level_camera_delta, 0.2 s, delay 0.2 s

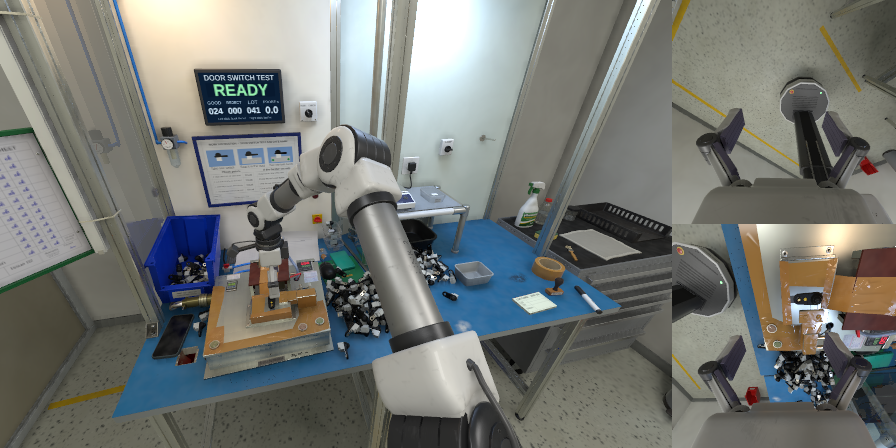R -170 521 597, 0 100 -1, -21 1 98, 96. L -562 430 -30, 0 100 0, 53 0 84, 96. Camera 758, 0 48 88, 100 0 0

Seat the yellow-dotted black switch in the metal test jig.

done
